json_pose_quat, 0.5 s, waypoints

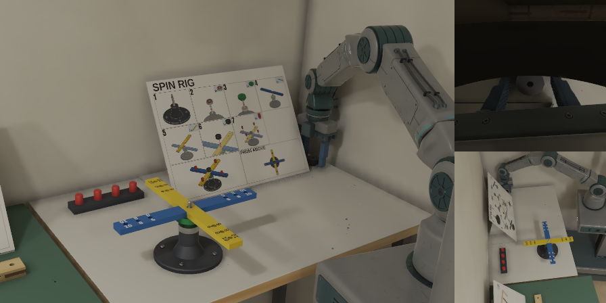R 714 -103 18, 0 0 -100, -96 -29 0, 56. Camera -607 749 641, 85 -38 -37, -39 -92 5
{"arm": {"position": [0.714, -0.103, 0.018], "rotation": [0.002, 0.804, -0.595, 0.001], "gripper": 0.056}}

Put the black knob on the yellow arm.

{"arm": {"position": [0.715, -0.103, 0.017], "gripper": 0.002}}
